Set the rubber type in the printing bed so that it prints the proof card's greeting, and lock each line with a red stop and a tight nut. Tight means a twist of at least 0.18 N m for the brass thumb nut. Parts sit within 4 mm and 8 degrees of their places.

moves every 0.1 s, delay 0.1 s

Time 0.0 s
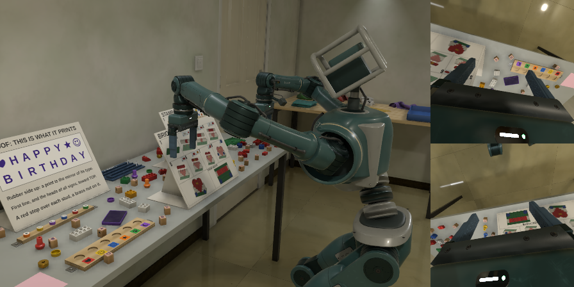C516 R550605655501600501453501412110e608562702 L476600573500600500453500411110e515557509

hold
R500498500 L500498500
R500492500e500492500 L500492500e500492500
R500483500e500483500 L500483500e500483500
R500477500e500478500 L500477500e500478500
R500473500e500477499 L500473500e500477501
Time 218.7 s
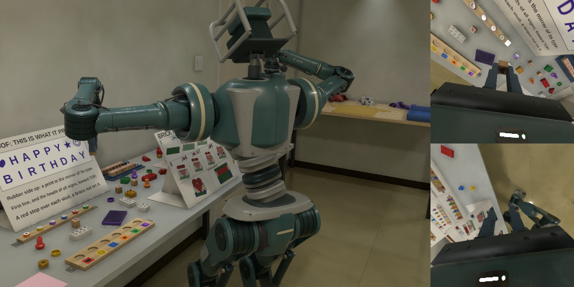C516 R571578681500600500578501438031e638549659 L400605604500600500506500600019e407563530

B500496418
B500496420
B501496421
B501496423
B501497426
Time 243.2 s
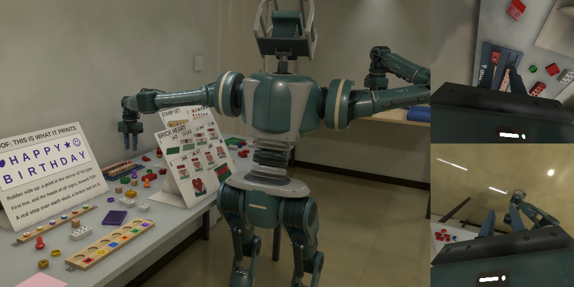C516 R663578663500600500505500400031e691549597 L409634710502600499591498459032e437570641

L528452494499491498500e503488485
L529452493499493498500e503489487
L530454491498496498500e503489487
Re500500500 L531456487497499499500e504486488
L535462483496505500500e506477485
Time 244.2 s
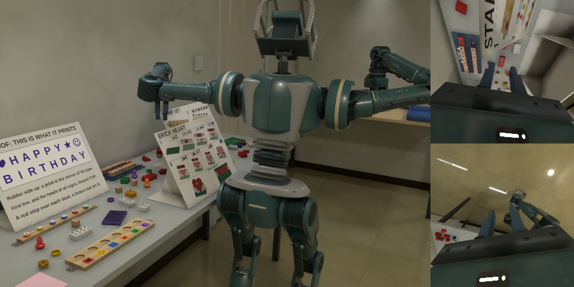C516 R663578663500600500505500400031e691549597 L449601697497599488577494436032e440556629

L543516529502521498500e488506533
L540517536503517498500e488504543
L539517538503515497500e490503548
L539517538503514497500e493504550
L538516538503513498500e496506552
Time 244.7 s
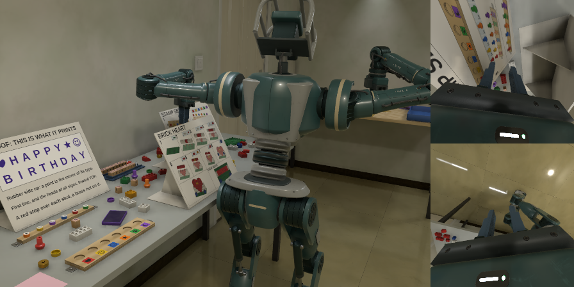C516 R663578663500600500505500400031e691549597 L474611716498600493549495413032e435558653

L538517538502512498500
L538517538502512498500
L538518537502512498500
L539518537503512498500
L539518536502512499500
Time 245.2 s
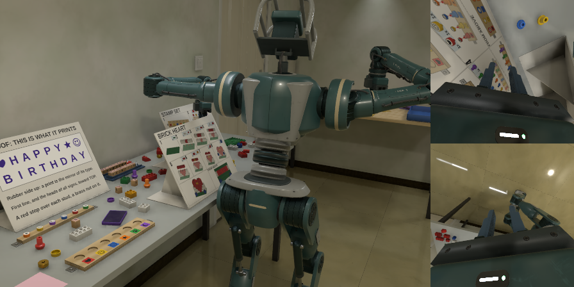C516 R663578663500600500505500400031e691549597 L493619734500600496531497405032e440562683

L539518535502511499500
L539518535502511499500
L539519535501511499500
L539519535501510499500
L539520534501510499500
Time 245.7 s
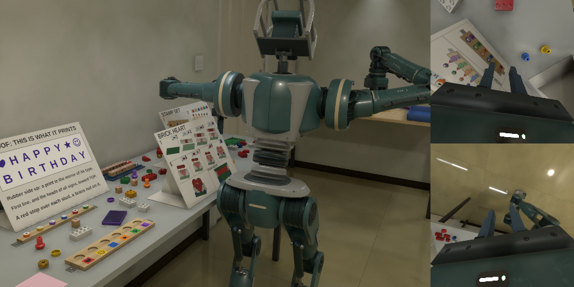C516 R663578663500600500505500400031e691549597 L516629752501600498510498401032e455569708

L539520533501510499500e537510536
L539520532502509500500
L540520532502508500500
L540521531501508500500
L539520530501508501500
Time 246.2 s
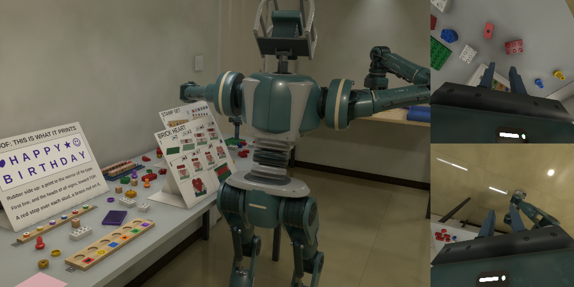C516 R663578663500600500505500400031e691548597 L538640768501600499493499400032e477575724

L531517524501507501500
L521512517501505500500
L510506509
hold
hold
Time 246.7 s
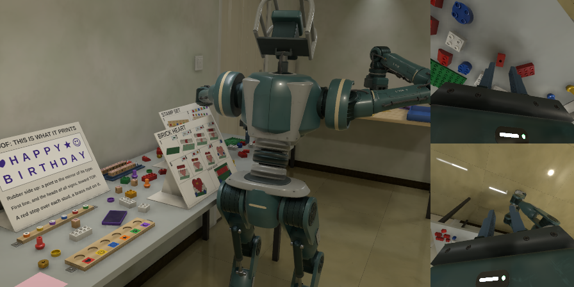C516 R663578663500600500505500400031e691549597 L549646775500600499486499401032e491579729

hold
hold
hold
L499499501
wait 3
L500515500500499500500
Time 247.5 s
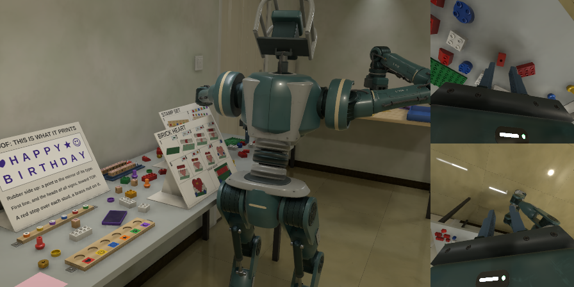C516 R663578663500600500505500400031e691549597 L548646776500600500486500401032e490578729

L500529501
L499530501
L500521501
L500511500
L500504500
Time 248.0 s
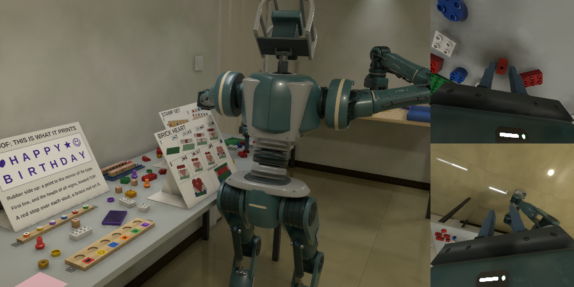C516 R663578663500600500505500400031e691549597 L548657776500600499487499401032e493583728

hold
L500500500500499500479
hold
hold
hold
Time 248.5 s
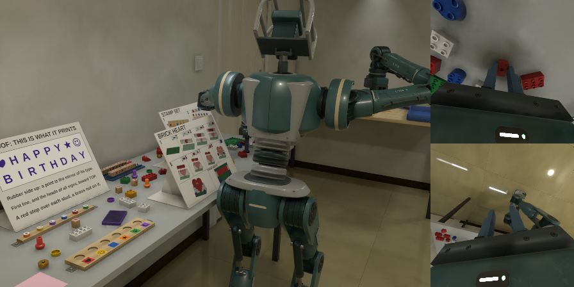C516 R663578663500600500505500400031e691549597 L548658776500600499488500401020e493584728

hold
hold
L500484499
L498468495501499500500
L491461483501494500500
L482463470500489499500
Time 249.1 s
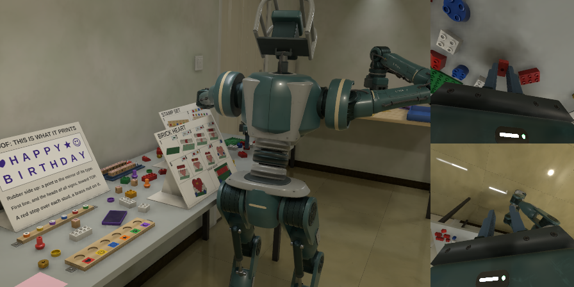C516 R664578663500600500505500400031e691549597 L548649774500600501489501401020e487579728

L472470464499487499500
L464477462499486500500
L460480462499487500500
L459480463499487500500
L459480463499487501500
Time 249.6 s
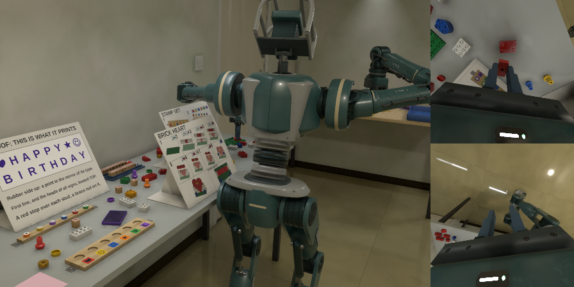C516 R663578663500600500505500400031e691549597 L530634756501600501513501401020e462571714

L458480463499488501500
L458480464498489501500
L458480464498489501500
L458479465499489501500
L457478465499490502500e476488448
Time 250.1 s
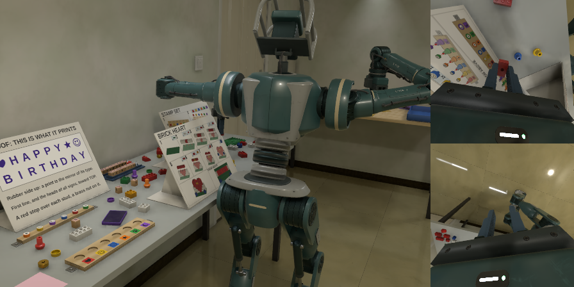C516 R663578663500600500505500400031e691549597 L504622735499600500536501407020e443563691

L456478466498491502500e481494446
L456478467498492502500
L456478467498492502500
L456477467498493502500
L455477468498493502500
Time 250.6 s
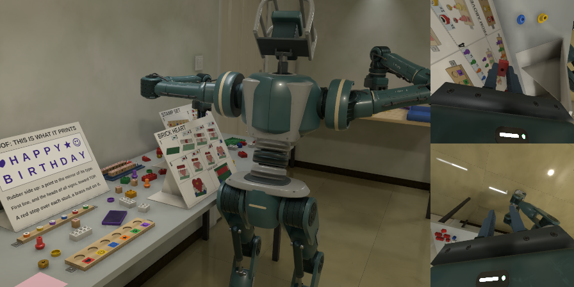C516 R663578663500600500505500400031e691549597 L482611720496600498549500413020e435559660

L455477469498494502500
L454477470498494503500e508488451
L454476471498495503500
L454475471498495503500
L454478473498495503500
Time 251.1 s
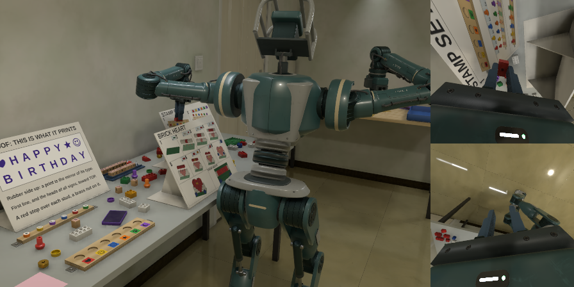C516 R663578663500600500505500400031e691549597 L454597703492600495559501419020e439555634

L452490481498493503500
L452505490499492501500e504503489
L459527499501491500500e501510495
L468544505502490499500e498515501
L474552508503489498500
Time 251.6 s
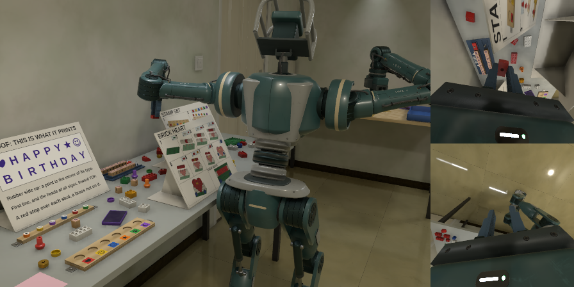C516 R663578663500600500505500400031e691549597 L433602698492599493569501428020e441558628

L476553509503489498500
L476553508503490498500
Re500500500 L476553509503490498500e496519510
L476554509504490499500e496523512
L478552509504491499500e496521514
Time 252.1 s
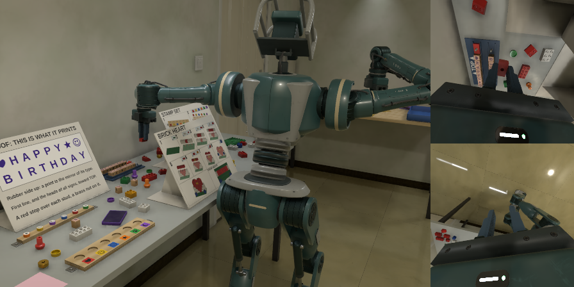C516 R663578663500600500505500400031e691549597 L420630703498600497582500443020e439567633

L482542507503492499500e497518513
L487530506502494499500
L493516504
L498506502
hold
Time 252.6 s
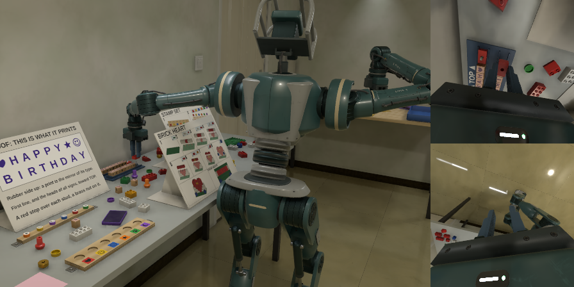C516 R663578663500600500505500400031e691549597 L412646706500600500587500452020e438572637

hold
hold
hold
L501504499500499500500
L502509498
L501513498
